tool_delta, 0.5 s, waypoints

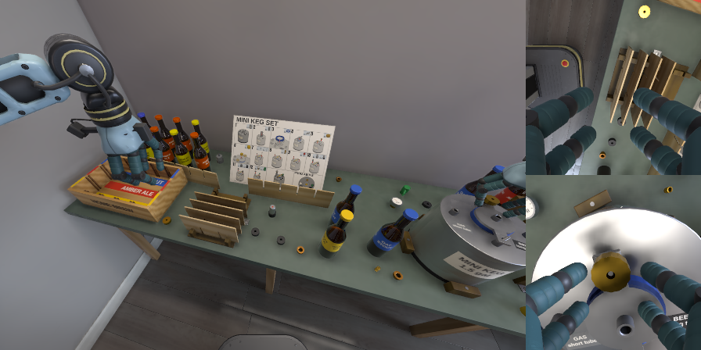R 635 417 305, 0 100 0, 77 0 -64, 41, tips 18 -28 132, 19 29 131, -19 29 131, -19 -29 131. L -264 298 303, 0 100 0, 0 0 100, 30, tips 18 23 131, 19 -23 131, -19 -23 131, -19 23 131. Base. Head 0 45. Camera 1370, 0 71 70, 100 0 0

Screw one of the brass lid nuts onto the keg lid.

R501507500500500450494t500502499i500497500m500497500r500504500 L500500500500500500501t500500500i500500500m500500500r500501500 B500500500
